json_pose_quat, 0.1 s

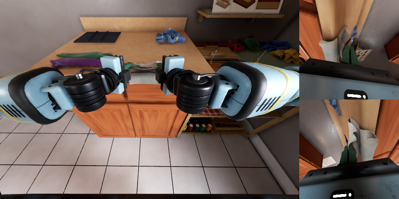R 590 -40 950, 94 27 -22, -23 -1 -97, 2. L 594 79 949, 92 -32 -21, 22 -2 98, 2. Base. Head 0 49. Camera 236 0 1156, 66 0 -75, 0 -100 0
{"right": {"position": [0.590, -0.040, 0.950], "rotation": [0.510, -0.611, 0.487, -0.359], "gripper": 0.002}, "left": {"position": [0.594, 0.079, 0.949], "rotation": [0.519, 0.622, 0.468, 0.352], "gripper": 0.002}, "base": [0.000, 0.000, 0.000], "head": [0.001, 0.848]}

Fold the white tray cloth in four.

{"right": {"position": [0.588, -0.040, 0.948], "rotation": [0.510, -0.611, 0.487, -0.360], "gripper": 0.001}, "left": {"position": [0.593, 0.079, 0.946], "gripper": 0.001}, "head": [0.003, 0.848]}
